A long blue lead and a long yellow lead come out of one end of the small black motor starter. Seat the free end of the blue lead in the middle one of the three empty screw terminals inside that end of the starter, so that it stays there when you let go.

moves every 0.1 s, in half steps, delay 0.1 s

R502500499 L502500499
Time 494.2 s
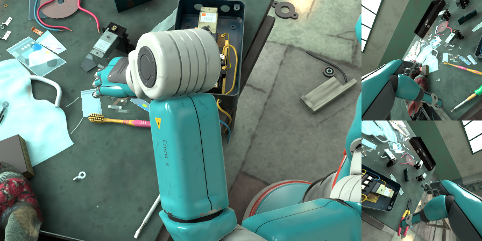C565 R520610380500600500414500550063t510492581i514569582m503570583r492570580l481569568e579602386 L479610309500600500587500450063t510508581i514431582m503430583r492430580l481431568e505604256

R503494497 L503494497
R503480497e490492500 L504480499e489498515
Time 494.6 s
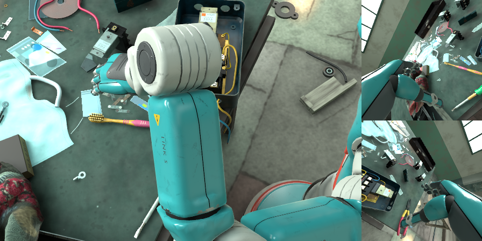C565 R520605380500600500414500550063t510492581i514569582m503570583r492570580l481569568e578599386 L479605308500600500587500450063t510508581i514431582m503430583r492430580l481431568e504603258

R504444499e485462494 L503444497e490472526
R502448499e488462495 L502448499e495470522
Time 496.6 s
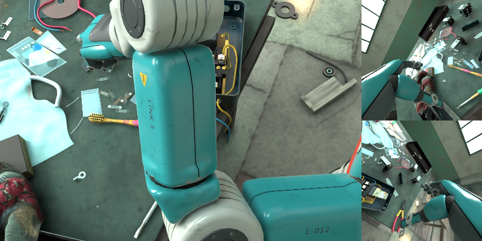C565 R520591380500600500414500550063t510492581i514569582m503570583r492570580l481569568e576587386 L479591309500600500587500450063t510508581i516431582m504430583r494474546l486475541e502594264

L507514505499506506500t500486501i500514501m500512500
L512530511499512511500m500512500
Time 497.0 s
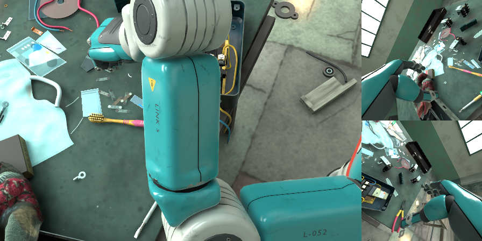C565 R520591380500600500414500550063t510492581i514569582m503570583r492570580l481569568e576587386 L480597311493600499582506443041t510494582i516444583m504443583r494474544l486474539e501599262

L515566524496528524500t500489500i500511500m500512500e502540477
L513568525498528525500t500494499i499502499m500502499e503538479
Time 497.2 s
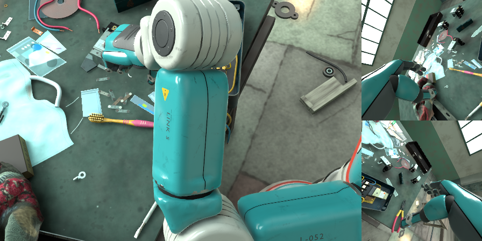C565 R520591380500600500414500550063t510492581i514569582m503570583r492570580l481569568e576587386 L481604314484599499575511435028t510489582i516450583m504451583r494474544l486474539e502603259

L513568525498526525500t501482496i499507499m500507498r500500499l500500499e503544482
L513568525496526524500t500498500i500503500m500502500r500500499l500501500e504540486
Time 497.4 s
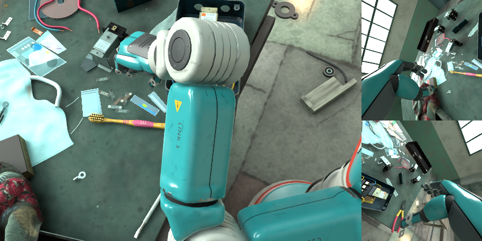C565 R520591380500600500414500550063t510492581i514569582m503570583r492570580l481569568e576587386 L482611317474597500567518428021t510483581i515452582m504452582r494474544l486474539e502607257

L515568524496528524500t501486496i499511498m500509498l500500499
L516568523496528524500t499505502i500501501m500500501r500500501l500500501
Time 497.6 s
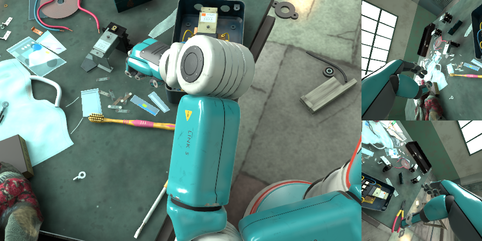C565 R520591380500600500414500550063t510492581i514569582m503570583r492570580l481569568e576587386 L483619319466594501558522421012t510479581i515457582m504456582r494474543l486474539e503611256

L519566523495526525500i500499500
L522564523496526527500
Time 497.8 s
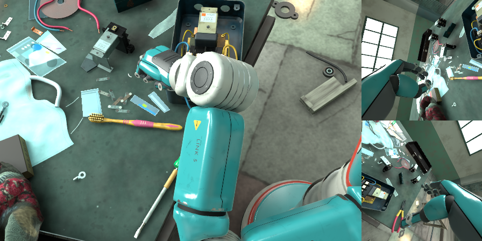C565 R520591380500600500414500550063t510492581i514569582m503570583r492570580l481569568e576587386 L484626322458591503547525416013t510479582i515457583m504456582r494474544l486474540e504615255

L525564521498528525500
L527564517496528524500
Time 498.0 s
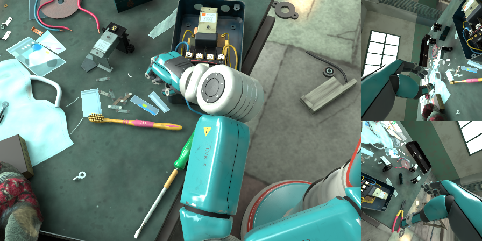C565 R520591380500600500414500550063t510492581i514569582m503570583r492570580l481569568e576587386 L487633325450586507536528411017t509482582i515456582m504455583r494474544l486474540e505619254

L527562514496526524500l500500499
L529560513498526525500
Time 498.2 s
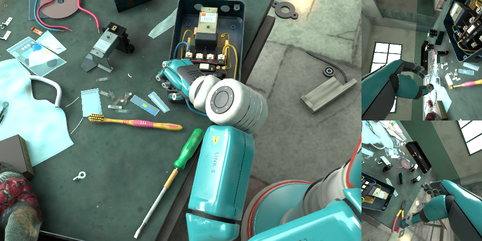C565 R520591380500600500414500550063t510492581i514569582m503570583r492570580l481569568e576587386 L489640326443582511524529408018t509483582i515456582m504455583r494474544l486474540e506623253

L529558510498526525500
L529558504498526525500
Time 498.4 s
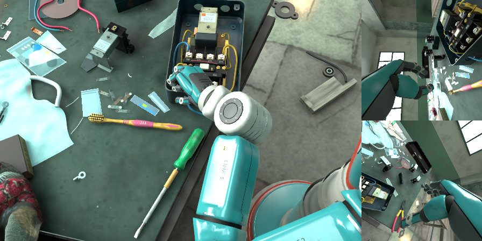C565 R520591380500600500414500550063t510492581i514569582m503570583r492570580l481569568e576587386 L492646328437576516512530405018t509483582i515456582m504455583r494474544l486474539e508627252

L533556499495526525500
L539554497495528525500
